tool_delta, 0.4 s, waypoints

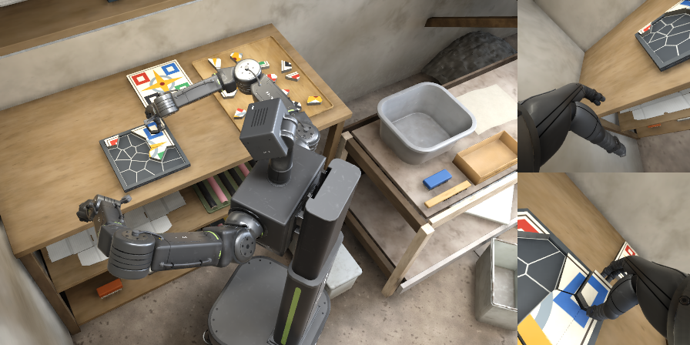R -301 1443 1278, 1 100 0, -57 0 82, 51, tips 13 7 105, 20 70 105, 6 70 105, -8 36 47, -18 35 43. L -415 1381 822, 0 100 1, 78 0 -63, 79, tips 13 7 104, 20 -85 106, 5 -85 105, -8 -34 55, -18 -33 50. Base. Camera 1492, 5 80 59, 100 -6 0

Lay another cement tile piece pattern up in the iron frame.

R501499508500500500485t501515499i499492500m500493499r500500500l500500500 L500500500500500500499t500501500i500501500m500500500r500500499l499500499 B500500500
